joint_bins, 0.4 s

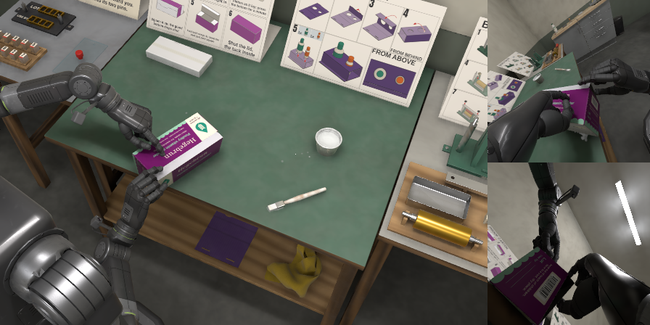R joints 0 9 -54 86 51 68 -71, 401 -20 875, 99 -14 -5, 7 17 98, 28, tips 15 17 124, 15 76 125, 6 44 74, -10 40 66, -21 39 60. L joints 46 39 -50 104 75 -64 -19, 441 80 890, -3 -13 -99, -39 91 -10, 0, tips 33 -78 94, 29 -110 122, 5 -40 64, -10 -38 58, -22 -37 55. Torso joints 312. Base. Camera -91 -622 1976, 48 34 -81, 59 -81 1

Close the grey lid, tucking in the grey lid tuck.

128 127 128 128 128 128 128 76 128 128 128 128 128 128 128 128 128 128 128 128 128 128 128 128 128 128 128 128 128 128 0 128 128 128 128 128 128 128 128 128 128 128 128 128 128 128 128 128 128 128
